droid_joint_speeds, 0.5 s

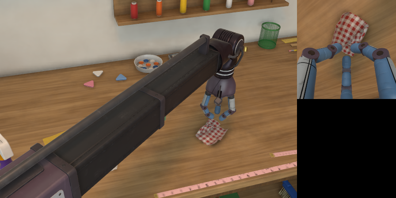R joints 9 220 219 0 -90 -83, 920 -134 885, 0 0 -100, 27 96 0, 19, tips 0 -18 147, 15 9 146, -15 9 146. Torso joints 651. Camera 84 -362 1580, 69 39 -60, 49 -87 0

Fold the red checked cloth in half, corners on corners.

[0.00, 0.001, 0.001, -0.01, -0.01, -0.23, 0.78, 0.000, -0.012, 0.001, 0.011, 0.006, 0.000, -0.011, 0.006, 0.000, 0.000]
